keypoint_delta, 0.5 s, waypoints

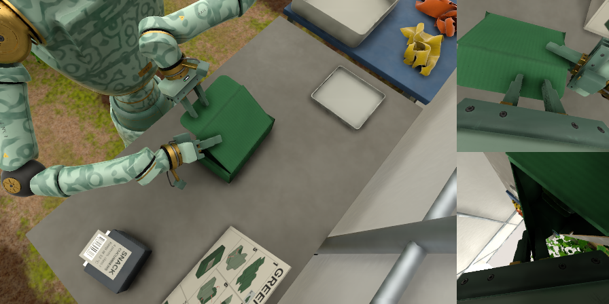R -31 674 301, 80 34 49, -53 78 33, 9. L -77 625 375, 34 90 -27, -61 0 -79, 36. Base. Camera 813, 1 93 36, 100 -1 0

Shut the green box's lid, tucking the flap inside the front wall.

R492517507503488497513484491 L515566489498500502498500502 B500500500
